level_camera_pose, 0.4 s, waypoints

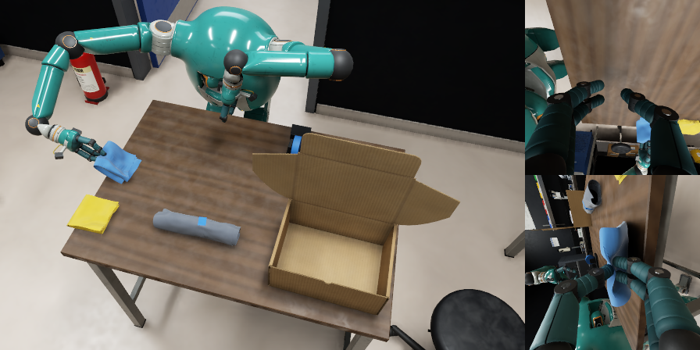R -540 1122 920, 90 33 -28, -31 95 10, 0, tips 0 -6 141, 12 8 144, -12 9 144. L -113 1011 1005, -18 98 9, -26 4 -96, 23, tips 0 21 146, 12 -20 147, -12 -19 147. Base. Camera 1184, 1 80 60, 100 -1 0
R365781480590533472469595510000t500500500i500500500m500500500 L472753501482598509474504404023t500500500i500500500m500500500 B500500500

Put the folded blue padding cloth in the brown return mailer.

R378757482566571476434570526000t500516491i500486493m500484493 Lt500501500
